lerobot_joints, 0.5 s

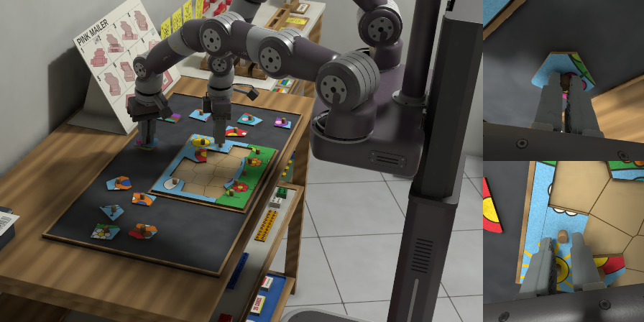R joints -14 37 46 77 0 21 -12, 435 -97 51, -1 0 -100, -44 90 0, 20. L joints -19 84 -6 50 5 44 -30, 610 -13 54, 11 -10 -99, 71 71 0, 10. Torso joints 760. Base. Camera -156 1605 1041, 25 -82 -51, -95 -32 4
{"right_j1.pos": -13.9, "right_j2.pos": 36.8, "right_j3.pos": 46.0, "right_j4.pos": 76.6, "right_j5.pos": -0.2, "right_j6.pos": 20.9, "right_j7.pos": -12.1, "right_grip.pos": 22, "left_j1.pos": -18.9, "left_j2.pos": 84.0, "left_j3.pos": -5.7, "left_j4.pos": 50.2, "left_j5.pos": 5.0, "left_j6.pos": 43.8, "left_j7.pos": -29.6, "left_grip.pos": 11, "t1.pos": 760.2, "forward.pos": 0.0, "left.pos": 0.0, "turn_left.pos": 0.0}

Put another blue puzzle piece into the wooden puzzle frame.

{"right_j1.pos": -13.9, "right_j2.pos": 35.6, "right_j3.pos": 45.7, "right_j4.pos": 77.4, "right_j5.pos": -0.2, "right_j6.pos": 21.7, "right_j7.pos": -12.2, "right_grip.pos": 22, "left_j1.pos": -18.9, "left_j2.pos": 82.8, "left_j3.pos": -5.7, "left_j4.pos": 51.0, "left_j5.pos": 5.0, "left_j6.pos": 44.3, "left_j7.pos": -29.5, "left_grip.pos": 0, "t1.pos": 760.1, "forward.pos": 0.0, "left.pos": 0.1, "turn_left.pos": 0.0}
